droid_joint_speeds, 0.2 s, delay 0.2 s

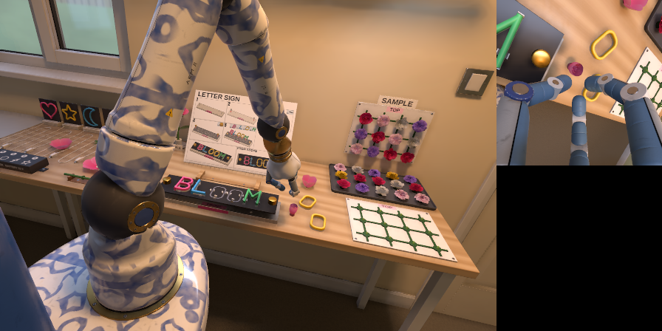R joints 30 21 -1 129 20 2 35, 463 -241 117, 41 -25 -88, 1 -96 27, 19, tips 0 -19 146, 14 8 145, -16 9 145. Torso joints 516. Base. Camera -229 -226 550, 87 14 -48, 20 -98 8

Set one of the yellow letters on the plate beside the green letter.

[-0.79, 0.23, -1.13, -0.44, 0.37, 0.83, 1.17, 0.91, 0.000, 0.014, -0.007, -0.025, -0.015, -0.009, 0.020, -0.013, -0.010, 0.000, 0.000, 0.000, 0.00]
